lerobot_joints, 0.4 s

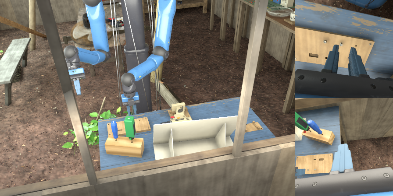R joints 25 -7 130 25 -86 149, 483 -303 1114, 68 15 -72, 21 -98 0, 0. L joints -39 10 83 0 -93 47, 407 -47 901, 0 0 -100, -14 99 0, 25. Torso joints 833. Base. Camera 1677 48 1854, -83 0 -56, 5 100 -7
{"right_j1.pos": 25.5, "right_j2.pos": -7.1, "right_j3.pos": 130.3, "right_j4.pos": 25.2, "right_j5.pos": -86.0, "right_j6.pos": 149.3, "right_grip.pos": 0, "left_j1.pos": -38.9, "left_j2.pos": 10.1, "left_j3.pos": 82.6, "left_j4.pos": -0.2, "left_j5.pos": -92.7, "left_j6.pos": 47.0, "left_grip.pos": 26, "t1.pos": 832.5, "forward.pos": 0.0, "left.pos": 0.0, "turn_left.pos": 0.0}

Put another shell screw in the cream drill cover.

{"right_j1.pos": 25.6, "right_j2.pos": -7.1, "right_j3.pos": 130.2, "right_j4.pos": 25.3, "right_j5.pos": -86.0, "right_j6.pos": 149.2, "right_grip.pos": 0, "left_j1.pos": -39.5, "left_j2.pos": 10.8, "left_j3.pos": 79.4, "left_j4.pos": 0.3, "left_j5.pos": -89.9, "left_j6.pos": 47.7, "left_grip.pos": 26, "t1.pos": 832.6, "forward.pos": -0.1, "left.pos": 0.0, "turn_left.pos": 0.0}
